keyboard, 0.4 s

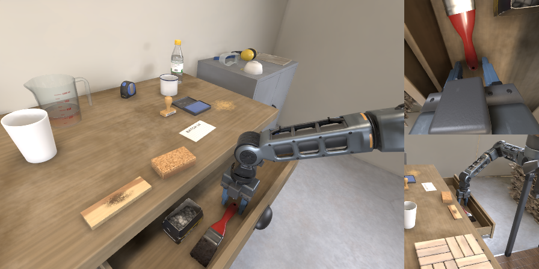R 154 525 398, 0 100 -1, -82 1 57, 48. Camera 562, 6 56 83, 99 -10 0

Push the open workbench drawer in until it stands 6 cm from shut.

> d5 r85 s3 x15
